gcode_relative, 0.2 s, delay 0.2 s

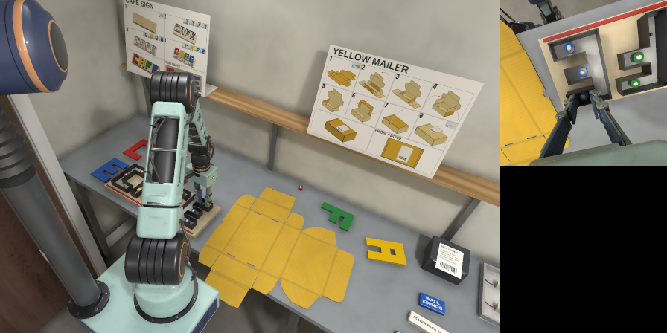R 443 218 828, -1 0 -100, 0 100 0, 27. Base. Camera -203 -332 1760, 66 36 -66, 52 -85 5

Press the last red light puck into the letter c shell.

G91 G1 X0.0 Y0.1 Z9.9 A0.0 B0.0 C0.0 S26.1
